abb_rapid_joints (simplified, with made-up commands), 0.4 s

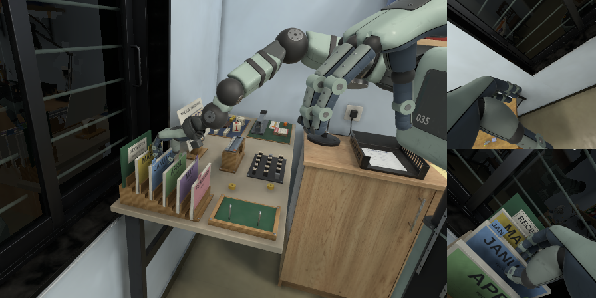R joints 103 21 41 70 40 26 -12, 693 -263 956, 24 -10 -96, 88 -40 26, 18, tips 13 24 104, 18 55 105, 3 55 105, -10 55 102. L joints 155 45 55 108 70 -14 -30, 492 242 1245, 0 0 -100, -100 0 0, 81, tips 13 10 103, 18 -89 104, 3 -89 105, -11 -90 102. Torso joints 806. Base. Camera 661 472 1315, -17 -90 -40, -98 15 8
T_ROB_R: MoveAbsJ [102.9,20.6,41.4,70.0,39.6,25.9,-12.4], v10, fine, tool0;
T_ROB_R: g_MoveTo 17.7;
T_ROB_R: Set_thumb [12.6,24.3,104.4];
T_ROB_R: Set_index [17.6,54.5,105.2];
T_ROB_R: Set_middle [3.4,54.7,104.9];
T_ROB_R: Set_ring [-10.4,55.4,102.3];
T_ROB_L: MoveAbsJ [154.6,44.6,55.4,108.3,70.3,-13.7,-29.9], v10, fine, tool0;
T_ROB_L: g_MoveTo 80.6;
T_ROB_L: Set_thumb [12.6,10.3,103.3];
T_ROB_L: Set_index [17.7,-89.0,104.3];
T_ROB_L: Set_middle [3.4,-89.5,105.3];
T_ROB_L: Set_ring [-10.6,-90.1,102.1];
Set_torso [805.7];
Set_base [0.0,0.0,0.0];

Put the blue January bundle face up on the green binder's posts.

T_ROB_R: MoveAbsJ [102.8,20.7,41.3,70.0,39.5,25.9,-12.4], v10, fine, tool0;
T_ROB_R: g_MoveTo 10.6;
T_ROB_R: Set_thumb [12.6,29.3,104.4];
T_ROB_R: Set_index [17.6,49.5,105.2];
T_ROB_R: Set_middle [3.4,50.7,104.9];
T_ROB_R: Set_ring [-10.4,50.4,102.3];
Set_base [-0.1,0.0,0.0];
